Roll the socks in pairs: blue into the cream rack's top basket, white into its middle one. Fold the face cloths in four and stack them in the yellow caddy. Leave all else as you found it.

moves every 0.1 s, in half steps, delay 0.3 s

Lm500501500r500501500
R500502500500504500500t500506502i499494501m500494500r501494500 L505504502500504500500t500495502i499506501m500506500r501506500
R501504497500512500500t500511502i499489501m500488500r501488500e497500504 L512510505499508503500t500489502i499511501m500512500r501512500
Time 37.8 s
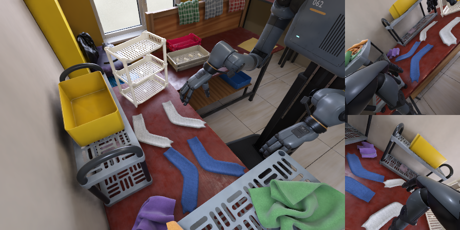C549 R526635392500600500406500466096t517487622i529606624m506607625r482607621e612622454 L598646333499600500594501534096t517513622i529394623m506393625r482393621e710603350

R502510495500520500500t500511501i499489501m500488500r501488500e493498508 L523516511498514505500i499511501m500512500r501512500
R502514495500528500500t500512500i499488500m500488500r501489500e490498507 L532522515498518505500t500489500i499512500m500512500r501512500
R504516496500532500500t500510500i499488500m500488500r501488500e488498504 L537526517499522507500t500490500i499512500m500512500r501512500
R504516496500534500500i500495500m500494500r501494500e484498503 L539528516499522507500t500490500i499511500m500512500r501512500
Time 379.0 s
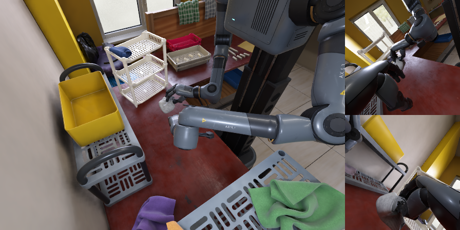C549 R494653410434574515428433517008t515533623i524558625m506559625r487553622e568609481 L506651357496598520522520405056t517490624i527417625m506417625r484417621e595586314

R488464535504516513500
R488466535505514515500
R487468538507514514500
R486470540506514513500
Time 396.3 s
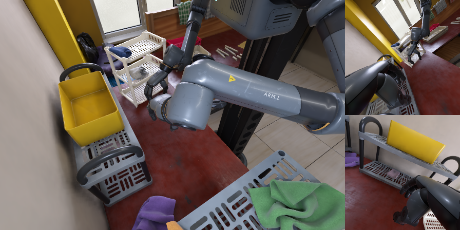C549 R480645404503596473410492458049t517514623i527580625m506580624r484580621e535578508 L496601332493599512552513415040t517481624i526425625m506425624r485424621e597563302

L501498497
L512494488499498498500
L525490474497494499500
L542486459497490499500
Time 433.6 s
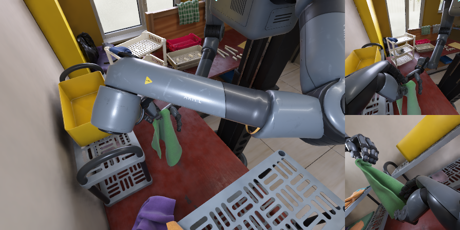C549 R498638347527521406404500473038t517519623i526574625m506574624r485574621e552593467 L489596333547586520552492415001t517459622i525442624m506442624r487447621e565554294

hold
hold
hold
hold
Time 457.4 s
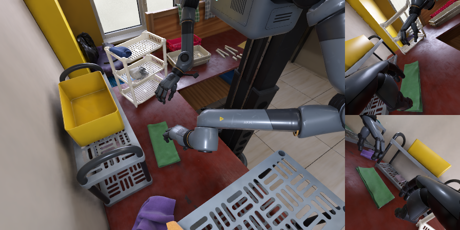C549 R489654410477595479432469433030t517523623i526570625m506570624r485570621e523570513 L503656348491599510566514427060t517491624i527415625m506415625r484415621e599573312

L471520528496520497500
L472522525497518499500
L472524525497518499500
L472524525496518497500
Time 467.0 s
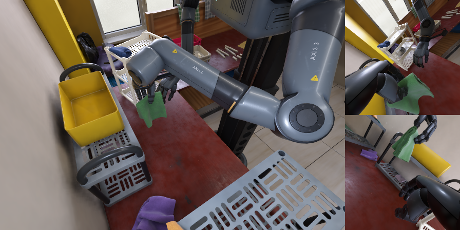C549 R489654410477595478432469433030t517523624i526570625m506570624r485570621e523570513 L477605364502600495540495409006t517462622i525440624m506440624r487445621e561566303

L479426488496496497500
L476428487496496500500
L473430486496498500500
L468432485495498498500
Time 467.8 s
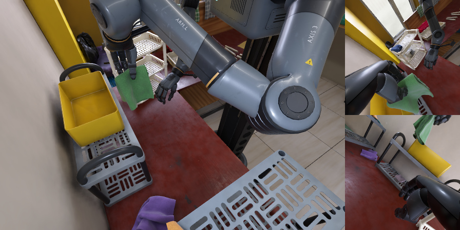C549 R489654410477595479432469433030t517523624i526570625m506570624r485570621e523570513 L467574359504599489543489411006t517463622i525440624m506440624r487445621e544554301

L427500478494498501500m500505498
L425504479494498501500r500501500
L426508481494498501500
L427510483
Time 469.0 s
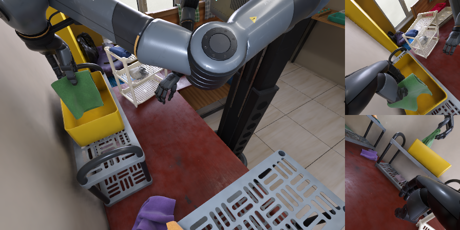C549 R489654410478595478432469433030t517523624i526570625m506570624r485570621e523570513 L429572347506598479546479414006t517463622i525441625m506441624r487446621e519541316

hold
hold
hold
L501506497
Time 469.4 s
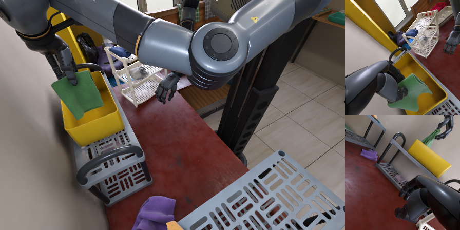C549 R489654410477595478432469433030t517523624i526570625m506570624r485570621e523570513 L429572347505598479546479414006t517463623i525441625m506441624r487446621e519541316

L503516496497500499500
L504526494
L504534494497500499500
L505536491
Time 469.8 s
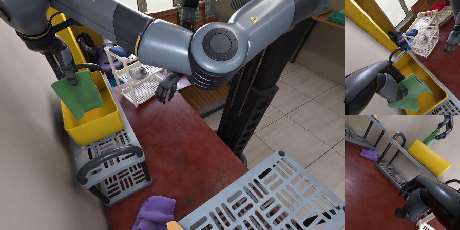C549 R489654410477595478432469433030t517523624i526570625m506570624r485570621e523570513 L429573347505598479546479414005t517463623i525441624m506441624r487446621e519541316

L505536493497500499500
L504536494
L503538496
L503538496
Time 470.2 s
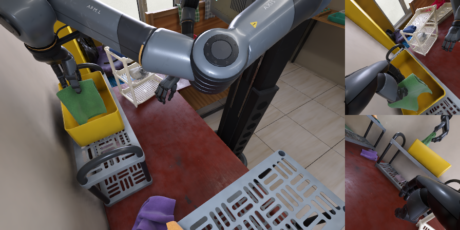C549 R489654410477595478432469433030t517523624i526570625m506570624r485570621e523570513 L430581345506597477546477414005t517463623i525441624m506441624r487446621e521544316

L503538496
L503538496
L502536499
L499534503
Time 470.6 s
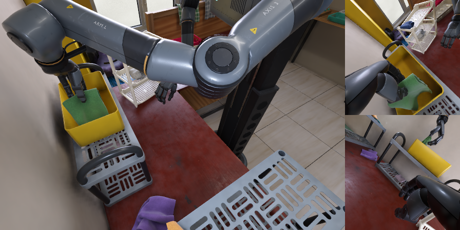C549 R489654410477595478432469433030t517523623i526570625m506570624r485570621e523570513 L431588344506597476546476414005t517463623i525441624m506441624r487446621e522547316

L497534508
L491526518
L486518527
L485516532
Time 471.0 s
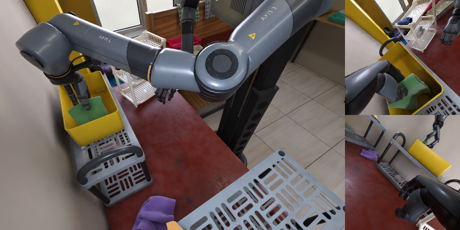C549 R489654410477595479432469433030t517523624i526570625m506570624r485570621e523570513 L431597344506597477546476414005t517463623i525441624m506441624r487446621e523550317

L484518530
L485520528
L486522527
L488524526
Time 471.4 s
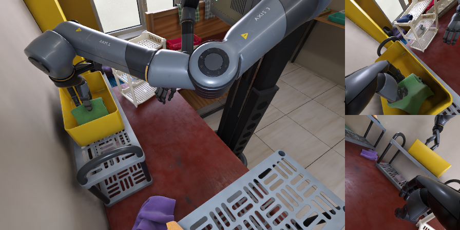C549 R489654410477595479432469433030t517523624i526570625m506570624r485570621e523570513 L428601349507597477546476414005t517463623i525441624m506441624r487446621e520551321

L489524523500500500500
L491522518
L493516512
hold
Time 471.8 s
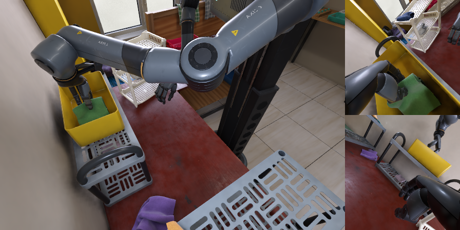C549 R489654410477595479432469433030t517523624i526570625m506570624r485570621e523570513 L425606355507597476546476415005t517463623i525441624m506441624r487446621e517551327

hold
hold
L500500500
hold
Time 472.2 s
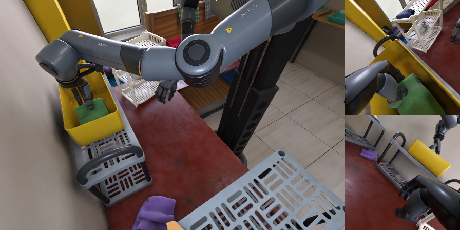C549 R489654410477595478432469433030t517523624i526570625m506570624r485570621e523570513 L423609358507597476546476415005t517463623i525441624m506441624r487446621e516551330

hold
L499504503
L498508505497500499500
L496512511496500497500
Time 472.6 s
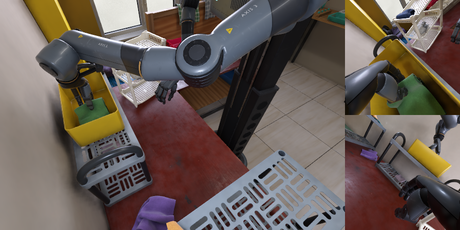C549 R489654410477595478432469433030t517523624i526570625m506570624r485570621e523570513 L424609358507597476546476415005t517463623i525441624m506441624r487446621e515551330

L494516514496500497500
L494520514495500498500
L493522512495500498500
L495522512492500497500
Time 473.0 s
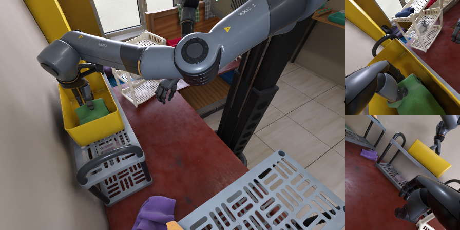C549 R489654410477595479432469433030t517523624i526570625m506570624r485570621e523570513 L423611359508597475546474415005t517463623i525441624m506441624r487446621e514551332

L496520511492500497500
L497516508493502499500
L498512505494502501500
L499508503
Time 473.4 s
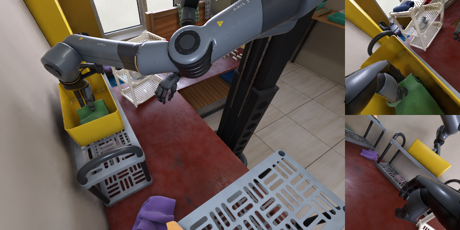C549 R489654410477595479432469433030t517523624i526570625m506570624r485570621e523570513 L422616362510595470545469416005t517463623i525441624m506441624r487446621e511550340

hold
hold
hold
L498498505503500501500i499510497
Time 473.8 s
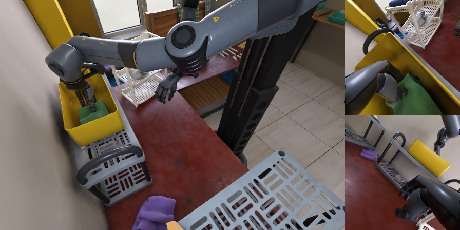C549 R489654410477595478432469433030t517523624i526570625m506570624r485570621e523570513 L421618363510594467545466417005t517463623i525441624m506441624r487446621e510549342

L495496513506500504500t501492497i500504498m500500499r500495501
L495496513509500505500t501506500i501493500m500491500r499488501
L495496509509500505500t500516501i501486500m500486500r499485500
L495496507509500505500t500518501i501486500m500486500
L496496506509500505500t500517500i501490500m500491500r499490499
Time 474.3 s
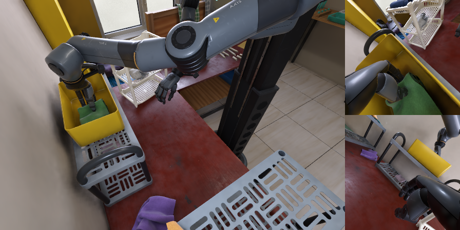C549 R489654410477595478432469433030t517523624i526570625m506570624r485570621e523570513 L421617364508595469545468416006t517463623i525441625m506441624r487445621e511550342

L496496506508500503500t500508500i500496500m500497500
L496496506508500503500t500502500
L495496509507500505500t500498500i500501500r500498500
L496496506507498505500
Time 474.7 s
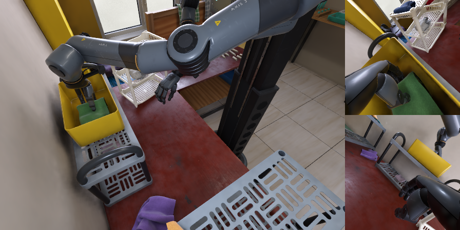C549 R489654410477595478432469433030t517523624i526570625m506570624r485570621e523570513 L419617366505597475546476415037t517480623i526426624m506426624r485430621e511551341

L498494505509500505500t500498500
L497494504509500505500
L498486501509500505500
L499476498510500502500
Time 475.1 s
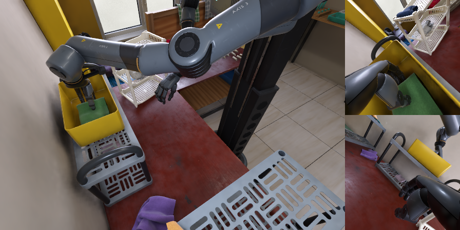C549 R489654410477595478432469433030t517523624i526570625m506570624r485570621e523570513 L418616368502598481547482414039t517481623i526426624m506426624r485426621e512552340

L500462496510500502500
L500450496510500502500
L502444495507500501500
L502444495507500501500
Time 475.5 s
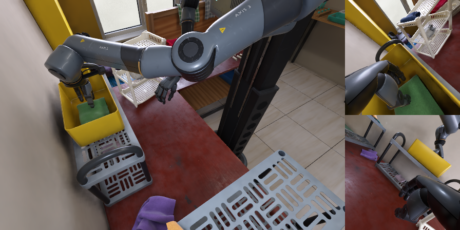C549 R489654410477595478432469433030t517523624i526570625m506570624r485570621e523570513 L418613368500599487547489413038t517480623i526426624m506426624r485426621e514553337

L503446492
L505446491e501484475
L505446491502500499500
L506450490
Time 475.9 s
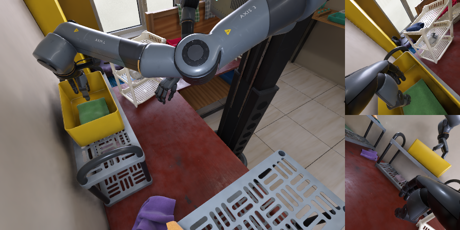C549 R489654410477595478432469433030t517523624i526570625m506570624r485570621e523570513 L418600367498600494547496412038t517480623i526426624m506426624r485426621e515551331

L506458490502500499500
L505470491
L502484495
hold
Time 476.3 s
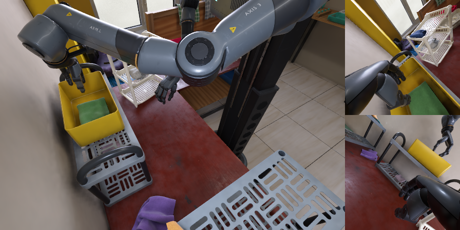C549 R489654410477595478432469433030t517523624i526570625m506570624r485570621e523571513 L419589365498600495547496412038t517480623i526426624m506426624r485426621e515548327

hold
L517492498502498499500m500499500
L539484494t500496500i500502500m500501500
L563478487502494499500t500501500i500499500m500499500
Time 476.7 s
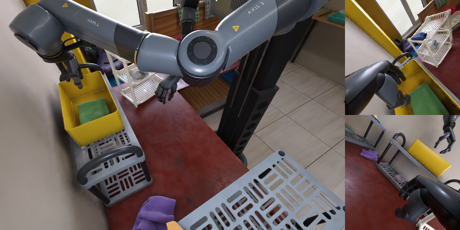C549 R489654410477595478432469433030t517523624i526570625m506570624r485570621e523571513 L420586365498600495547496412038t517480623i526426624m506426624r485426621e515548326

L580474485504492500500t500496500i500502500m500501500
L590476483506490499500t500502500i500499500
L591482482505486497500
L590488478503484496500
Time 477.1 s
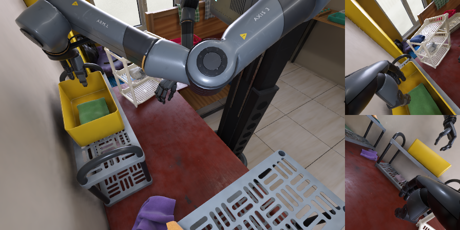C549 R489654410478595478432469433030t517523624i526570625m506570624r485570621e523571513 L429582363499600496550498414036t517479623i526427624m506426624r485426621e525553316

L587494477503482496500
L589502476501478497500
L590510474501476497500
L588520475502472499500
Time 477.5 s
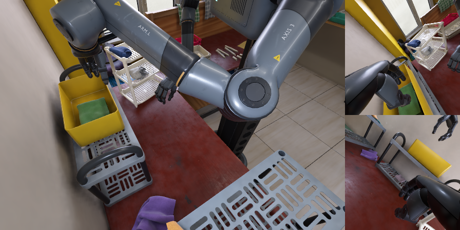C549 R489654410478595478432469433030t517523624i526570625m506570624r485570621e523571513 L449579359499600499559500419037t517480623i526426624m506426624r485426621e542559306

L584528476500468500500
L580536476499466498500
L573538475499466498500
L566540476499468498500
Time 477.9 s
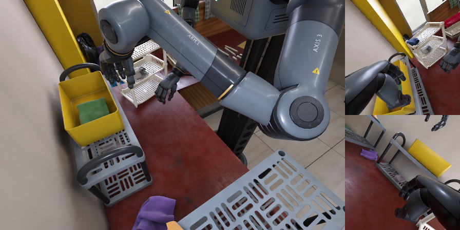C549 R489654410478595478432469433030t517523624i526570625m506570624r485570621e523571513 L468582354499600500574501432038t517480623i526426624m506426624r485426621e564563300

L561540474499468498500
L554542473499466498500
L547544473500466500500
L538544468500466500500
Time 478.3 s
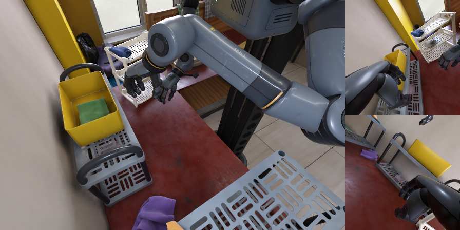C549 R489654410478595478432469433030t517523624i526570625m506570624r485570621e523571513 L482589350499600500587501450038t517480623i526426624m506426624r485426621e581565300

L528544466499466498500
L521544465499466498500
L515544463500466500500
L515544462498466501500
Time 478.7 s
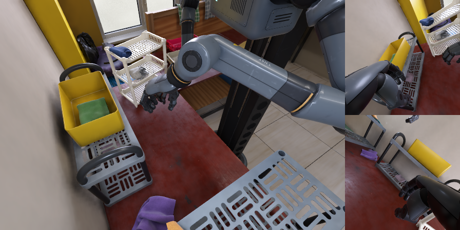C549 R489654410477595478432469433030t517523624i526570625m506570624r485570621e523571513 L493599342500600500597501477038t517480623i526426624m506426624r485426621e601567306

L513544462497466499500
L512544465499466498500
L514546466500466500500
L514548466500466500500
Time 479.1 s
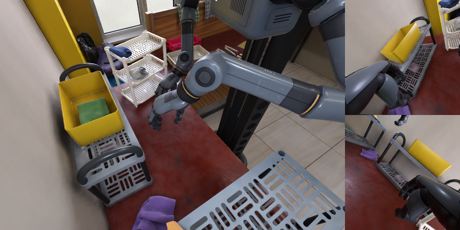C549 R489654410478595478432469433030t517523624i526570625m506570624r485570621e523571513 L496607335500600500600500499038t517480623i526426624m506426624r485426621e607569311

L513548467497466499500
L511550468497466499500
L513552467500466500500
L513552467500466500500
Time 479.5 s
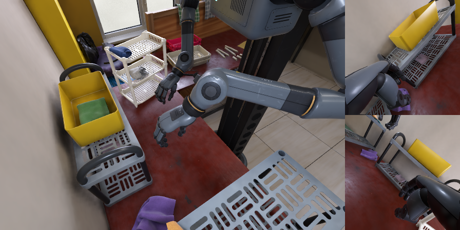C549 R489654410477595478432469433030t517523624i526570625m506570624r485570621e523571513 L499618327500600501596500528038t517480623i526426624m506426624r485426621e612575322

L513552467498466501500
L513556467498464501500
L512558465500466500500
L509560464500466500500
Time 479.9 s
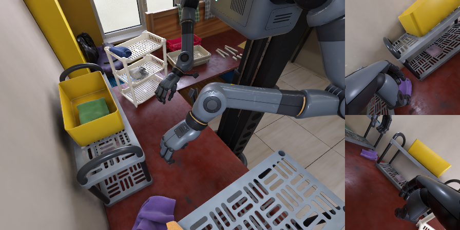C549 R489654410477595478432469433030t517523624i526570625m506570624r485570621e523571513 L502630320500600501586500551038t517480623i526426624m506426624r485426621e613580331

L505560464497466499500
L494566461497466499500
L485570456500466500500e448524517
L475570454500466500500e437522509
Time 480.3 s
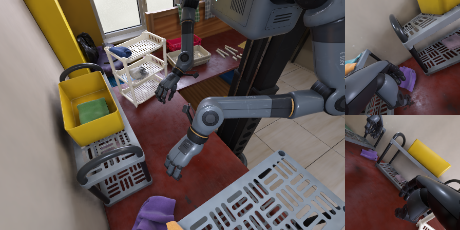C549 R489654410477595478432469433030t517523624i526570625m506570624r485570621e523571513 L504641313500600501572500569038t517480623i526426624m506426624r485426621e611583338

L471570454498468501500
L475558463498476501500
L482540473498484501500
L491520487500490500500
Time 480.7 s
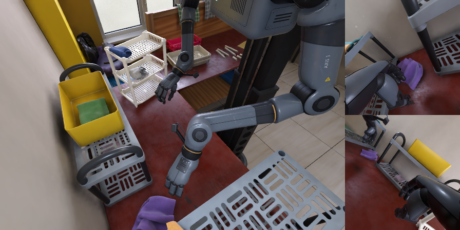C549 R489654410477595478432469433030t517523624i526570625m506570624r485570621e523570513 L501656304500600501552499586038t517480623i526426624m506426624r485426621e601589342

hold
L500498500
hold
hold
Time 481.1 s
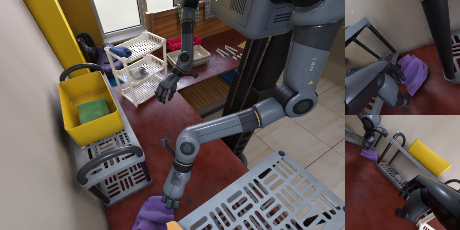C549 R489654410478595479432469433030t517523624i526570625m506570624r485570621e523570513 L497665298500600500540500592038t517480623i526426624m506426624r485426621e591591343

hold
hold
L499500498
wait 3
L499508498498498501500
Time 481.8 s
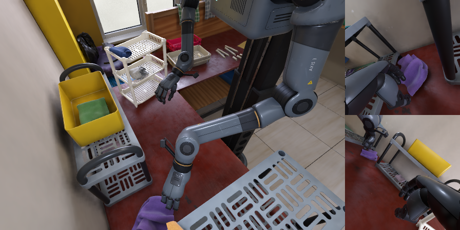C549 R489654410477595478432469433030t517523624i526570625m506570624r485570621e523570513 L497665297500600500539500592038t517480623i526426624m506426624r485426621e590591343

L499516498496496502500
L498526496495494503500
L497534495495492503500
L499540494494494501500
L500538496496494500500
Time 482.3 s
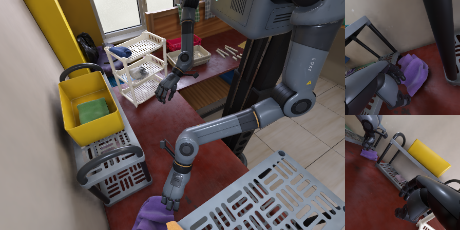C549 R489654410477595478432469433030t517523624i526570625m506570624r485570621e523570513 L497667297499600499538501593038t517480623i526426624m506426624r485426621e590591343

L498538496496496502500
L498538496496496502500
L498530496
L501520497
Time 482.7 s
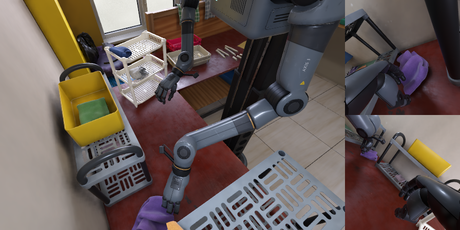C549 R489654410477595478432469433030t517523623i526570625m506570624r485570621e523570513 L496674296499600495533505594038t517480623i526426624m506426624r485426621e585592344

L500510500
hold
L500500500
hold
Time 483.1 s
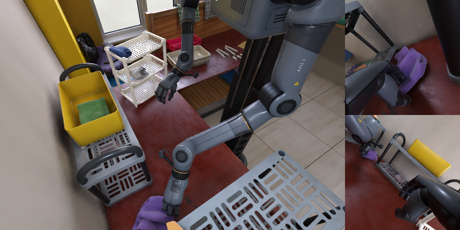C549 R489654410477595478432469433030t517523624i526570625m506570624r485570621e523570513 L496681295498600494532507595038t517480623i526426624m506426624r485426621e581592344

Lt500498500i500502500m500502500r500502500
Lt500496500i500504500m500504500r500504500
Lt500496500r500504500
Lt500496500i500504500m500504500r500504500
Lt500497500i500504500m500504500r500504500
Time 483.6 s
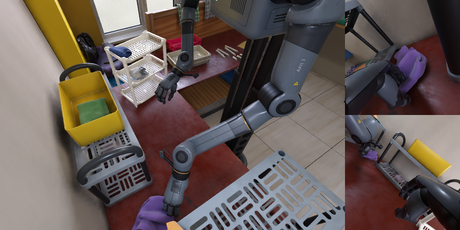C549 R489654410477595478432469433030t517523623i526570625m506570624r485570621e523570513 L496682295498600494532507595036t517480623i526427624m506427624r485427621e581592344

Lt500497500i500504500m500504500r500504500
Lt500497500i500504500m500504500r500504500
Lt500496500i500504500m500504500r500504500
Li500504500m500504500r500504500
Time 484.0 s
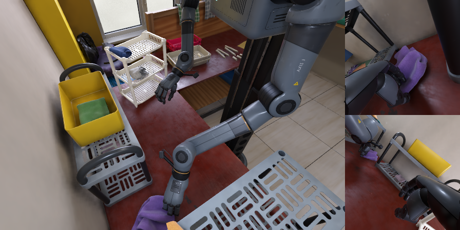C549 R489654410477595478432469433030t517523624i526570625m506570624r485570621e523570513 L496681295498600494532507595026t517475623i525433624m506433624r486433621e581592344

Lt500496500i500504500m500504500r500504500
Lt500496500i500504500m500504500r500504500
Lt500496500i500505500m500504500r500504500
Lt500496500i500505500m500504500r500504500
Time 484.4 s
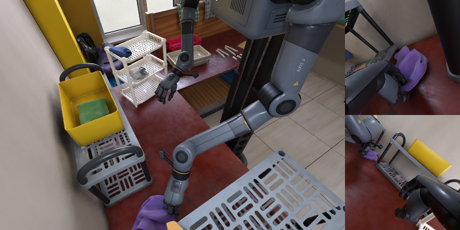C549 R489654410477595478432469433030t517523624i526570625m506570624r485570621e523570513 L496682295498600494532507595017t517471623i525437625m506438624r486437621e581592344

Lt500496500i500505500m500505500r500504500
Lt500495500i500505500m500505500r500504500
Lt500495500i499506500m500505500r500505500
Lt500494500i499506500m500505500r500505500
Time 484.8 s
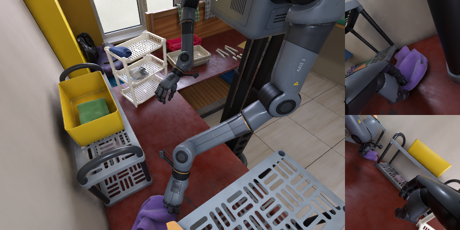C549 R489654410477595478432469433030t517523624i526570625m506570624r485570621e523570513 L496681295498600494532507595010t517468624i525442625m506441624r486442621e581592344

Lt500493500i499507499m500506500r500505500
Lt500492499i499507498m500506499r500505500
Lt500494499i500504499m500502499r500505500
Lt500486496i499509497m500505498
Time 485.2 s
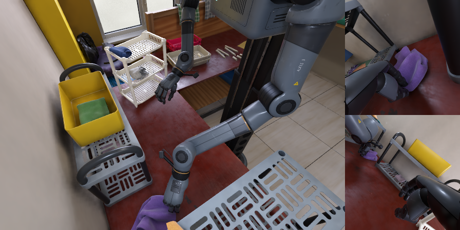C549 R489654410477595478432469433030t517523624i526570625m506570624r485570621e523570513 L496681295498600494532507595003t517466625i524446626m506446625r487447621e581592344

Lt501479493i499512496m500506497
Lt502475491i499515494m500508496
hold
hold
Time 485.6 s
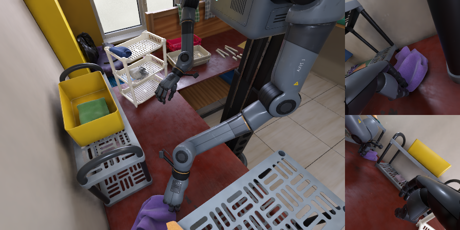C549 R489654410477595478432469433030t517523624i526570625m506570624r485570621e523570513 L496681295498600494532507595001t517465625i524448625m506447626r487452621e581592344

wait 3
L501490502
L501476506
L501460511502502499500
L501450515504506500500
L502446517504508500500e533498499
L503446519504508498500e531496496
